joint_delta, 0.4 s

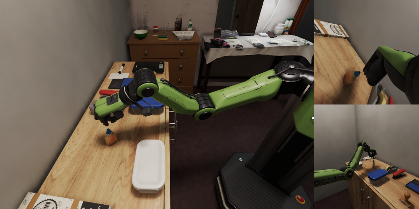R joints 64 33 67 -83 -2, 669 -526 915, 9 -34 -93, 88 -41 24, 0, tips 21 44 80, 18 46 124, 6 44 74, -10 40 66. Torso joints 460. Camera 795 -100 1327, -51 -58 -64, -74 67 -3

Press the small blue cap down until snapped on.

R438525578519755500t500500500i500501501m500500500r500500500
